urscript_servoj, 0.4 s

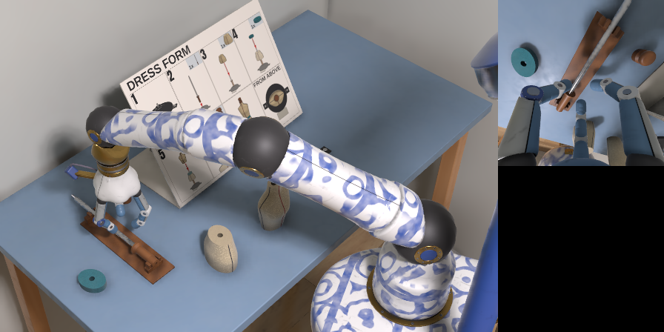R joints -23 51 -34 69 28 68 101, 635 46 72, -1 0 -100, -38 -93 1, 34, tips 0 -25 147, 22 12 146, -21 12 146. Torso joints 468. Base. Camera 7 972 1288, 26 -67 -70, -93 -36 0
servoj([-0.3993, 0.8943, -0.5919, 1.1987, 0.4825, 1.1912, 1.7635])
rq_move(195)
set_thumb([0.000, -0.025, 0.147])
set_index([0.022, 0.012, 0.146])
set_middle([-0.021, 0.012, 0.146])
set_torso([0.468])
set_base([0.000, 0.000, 0.0000])

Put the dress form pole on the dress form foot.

servoj([-0.3924, 0.9377, -0.5685, 1.2371, 0.5056, 1.1043, 1.7452])
rq_move(194)
set_index([0.022, 0.013, 0.147])
set_middle([-0.022, 0.013, 0.147])
